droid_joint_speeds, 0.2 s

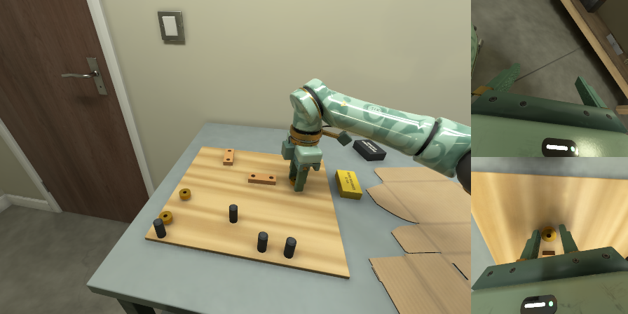R joints 102 45 -81 86 -133 119 101, 594 -277 874, -1 -1 -100, -98 18 0, 38. L joints -1 25 -47 33 78 -77 44, -113 357 383, -86 -8 -51, -27 91 31, 110. Torso joints 187. Base. Head -14 34. Camera 223 -22 1237, 80 -20 -56, -25 -97 0

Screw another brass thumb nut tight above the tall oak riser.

[-0.01, 0.00, 0.00, 0.01, 0.00, -0.01, 0.01, 1.00, 0.00, 0.00, 0.00, 0.00, 0.00, 0.00, 0.00, 0.00, 0.000, 0.000, 0.000, 0.00, 0.00, 0.00]
